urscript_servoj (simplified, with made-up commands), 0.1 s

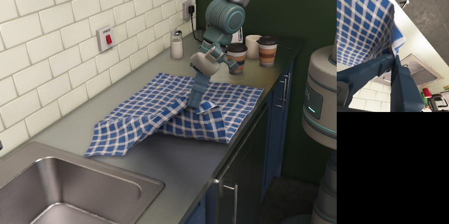R joints -22 31 112 -13 17 41, 583 211 1079, 35 7 -93, 9 99 11, 2. Torso joints 334. Camera 649 1140 1564, 1 -88 -48, -100 2 -5
servoj([-0.3927, 0.5429, 1.9509, -0.2306, 0.2941, 0.7104])
rq_move(249)
set_torso([0.334])

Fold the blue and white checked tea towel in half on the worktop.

servoj([-0.3692, 0.4528, 1.9985, -0.3272, 0.3773, 0.9225])
rq_move(255)
